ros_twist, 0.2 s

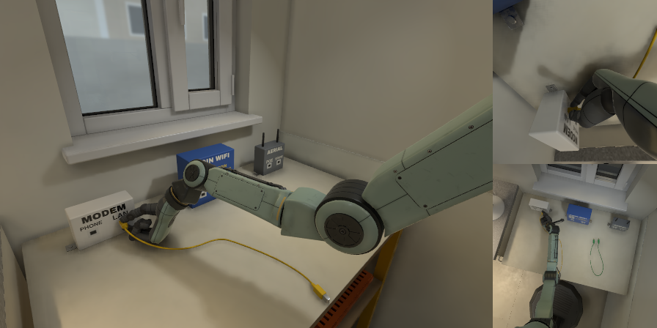R 738 400 43, 62 77 -14, -27 3 -96, 0, tips 16 46 148, 21 70 151, 8 54 75, -14 52 68. Base. Camera 102 434 472, 77 -49 -40, -53 -85 3

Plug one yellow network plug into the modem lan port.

twist: {linear: {x: 0.017, y: 0.003, z: 0.001}, angular: {x: 0.00, y: 0.00, z: 0.00}}
gripper: {position: 0.001}
thumb: {thumb_x: 0.000, thumb_y: 0.000, thumb_z: 0.000}
index: {index_x: 0.000, index_y: 0.000, index_z: 0.000}
middle: {middle_x: 0.000, middle_y: 0.000, middle_z: 0.000}
ring: {ring_x: 0.000, ring_y: 0.000, ring_z: 0.000}
cmd_vel: {linear: {x: 0.000, y: 0.000}, angular: {z: 0.00}}
